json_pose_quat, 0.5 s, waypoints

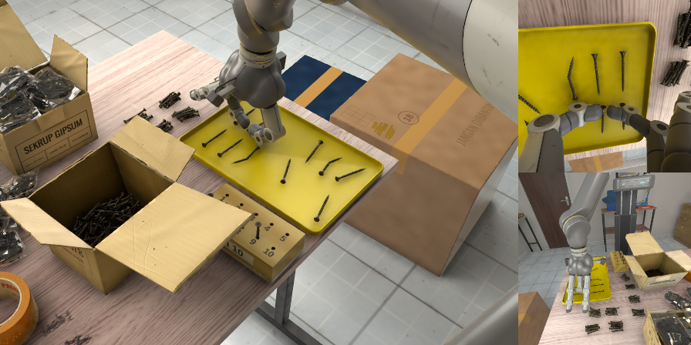R 752 -210 762, 12 -3 -99, 99 8 12, 6, tips 0 -16 158, 30 122 159, 0 13 160, -30 123 159. Camera 107 292 1487, 54 -44 -72, -61 -79 4
{"arm": {"position": [0.752, -0.210, 0.762], "rotation": [0.053, 0.677, 0.733, 0.031], "gripper": 0.006, "thumb": [0.000, -0.016, 0.158], "index": [0.030, 0.122, 0.159], "middle": [0.000, 0.013, 0.160], "ring": [-0.030, 0.123, 0.159]}}

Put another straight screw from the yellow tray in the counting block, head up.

{"arm": {"position": [0.757, -0.219, 0.757], "rotation": [0.054, 0.709, 0.703, 0.029], "index": [0.030, 0.126, 0.156], "ring": [-0.030, 0.125, 0.157]}}
